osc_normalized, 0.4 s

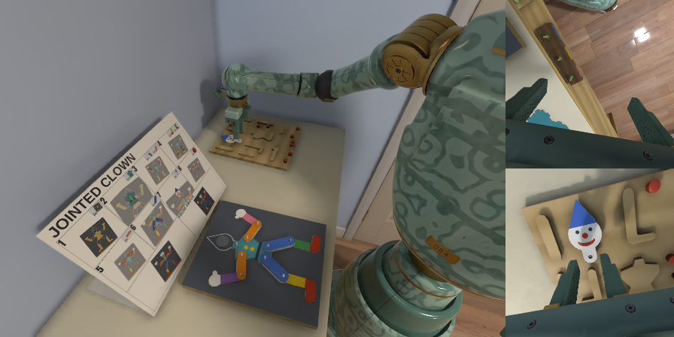R 232 -661 59, 0 -1 -100, -78 -63 0, 29. L 412 119 178, 0 0 -100, 0 100 0, 110. Base. Camera 596 7 603, -39 -61 -69, -85 53 1

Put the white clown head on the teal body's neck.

[-0.003, 0.001, -0.044, 0.000, 0.000, 0.000, 0.47, 0.000, 0.000, 0.000, 0.000, 0.000, 0.000, -1.00, 0.000, 0.000, 0.000]
